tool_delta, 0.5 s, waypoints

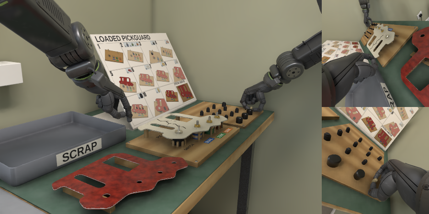R 315 277 968, -5 100 5, -73 -7 68, 4, tips 15 25 90, 16 47 92, 5 37 56, -9 35 50, -18 34 46. L -114 207 616, -11 99 8, -62 0 -78, 0, tips 28 -66 80, 24 -92 102, 5 -33 54, -8 -32 50, -19 -32 46. Base. Camera 273, 0 26 96, 100 -1 0

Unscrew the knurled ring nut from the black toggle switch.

R500500500500500500507t500498500i498511500m500499505r500500503l500499504 L500500500500500500501t500500500i500501500m500500500r500500500l500500500 B500500500
